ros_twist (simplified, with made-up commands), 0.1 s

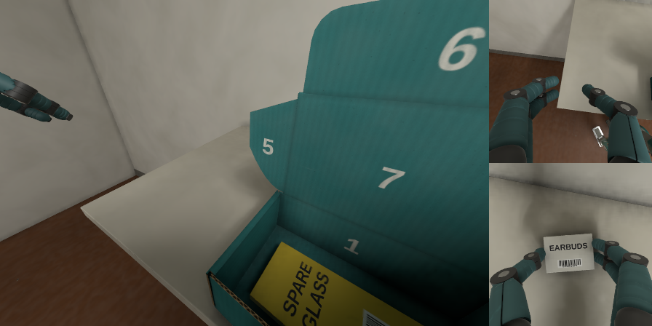R 623 -498 828, 35 -13 -93, -29 -96 2, 69, tips 0 -46 145, 12 40 147, -12 41 147. L 460 305 1004, 61 -28 -74, -43 -90 0, 35, tips 0 27 146, 12 -26 147, -12 -25 147. Base. Head 0 30. Camera 199 0 1059, 87 0 -50, 0 -100 0

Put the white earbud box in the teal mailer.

right_twist: {linear: {x: 0.000, y: 0.000, z: 0.082}, angular: {x: 0.00, y: 0.00, z: 0.00}}
right_gripper: {position: 0.054}
right_thumb: {thumb_x: 0.000, thumb_y: 0.000, thumb_z: 0.000}
right_index: {index_x: 0.000, index_y: 0.000, index_z: 0.000}
right_middle: {middle_x: 0.000, middle_y: 0.000, middle_z: 0.000}
left_twist: {linear: {x: 0.000, y: 0.000, z: 0.000}, angular: {x: 0.00, y: 0.00, z: 0.00}}
left_gripper: {position: 0.035}
left_thumb: {thumb_x: 0.000, thumb_y: 0.000, thumb_z: 0.000}
left_index: {index_x: 0.000, index_y: 0.000, index_z: 0.000}
left_middle: {middle_x: 0.000, middle_y: 0.000, middle_z: 0.000}
cmd_vel: {linear: {x: 0.000, y: 0.000}, angular: {z: 0.00}}
head: {pan: 0.00, tilt: 0.00}
